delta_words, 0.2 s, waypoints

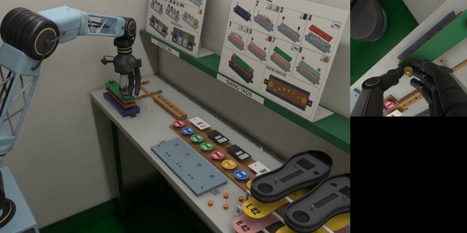R -203 680 1362, 1 100 0, 19 0 98, 20, tips 0 -23 176, 30 14 177, 0 19 178, -30 16 177. Base. Camera 783, 0 51 86, 100 1 0

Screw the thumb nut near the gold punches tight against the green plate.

R left 2 down 2 away 2 cw 9 close 15t500505498i500502501m500496499r500500500 B500500500
